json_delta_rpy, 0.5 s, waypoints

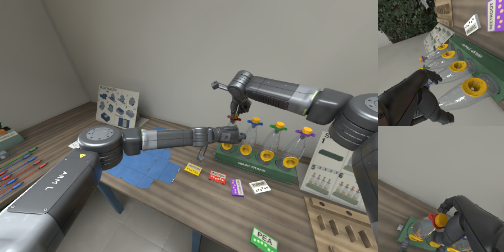R 639 -223 294, 0 0 -100, 85 -53 0, 50, tips 15 14 124, 24 79 125, 7 80 125, -10 41 66, -21 39 59. L 583 -201 235, 86 -35 -37, 38 92 0, 86, tips 15 4 124, 23 -97 126, 6 -97 125, -10 -40 66, -21 -39 59. Base. Head 0 36. Camera 84 -1 648, 80 0 -59, 0 -100 0

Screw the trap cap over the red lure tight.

{"right": {"position": {"x": -0.3, "y": 0.0, "z": -0.1}, "rotation": {"roll": 0.0, "pitch": 0.0, "yaw": 0.1}, "grip": 0.38, "thumb": {"thumb_x": 0.0, "thumb_y": 6.8, "thumb_z": 0.0}, "index": {"index_x": 0.0, "index_y": -6.6, "index_z": 0.0}, "middle": {"middle_x": 0.0, "middle_y": -9.3, "middle_z": 0.0}, "ring": {"ring_x": 0.0, "ring_y": 0.0, "ring_z": 0.2}, "little": {"little_x": -0.3, "little_y": 0.0, "little_z": -0.7}}, "left": {"position": {"x": -0.1, "y": 0.0, "z": 0.1}, "grip": 0.90, "thumb": {"thumb_x": 0.1, "thumb_y": 0.0, "thumb_z": 0.0}, "index": {"index_x": 0.1, "index_y": -0.2, "index_z": 0.0}, "middle": {"middle_x": -0.1, "middle_y": -0.2, "middle_z": 0.0}, "ring": {"ring_x": -0.1, "ring_y": 0.0, "ring_z": -0.3}, "little": {"little_x": 0.0, "little_y": 0.1, "little_z": -0.3}}, "head": {"pan": 0.1, "tilt": 0.1}}
